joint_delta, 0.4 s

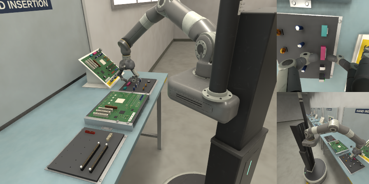R joints 20 63 30 75 -50 60 -32, 723 -23 42, 0 1 -100, 83 56 0, 24, tips 0 -25 158, 30 125 157, 0 23 160, -30 124 157. Torso joints 860. Base. Camera -322 658 575, 72 -53 -45, -61 -79 -6

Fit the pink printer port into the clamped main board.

R499506497500499480510501t500500500i500500500m500500500r500500500 B500500500
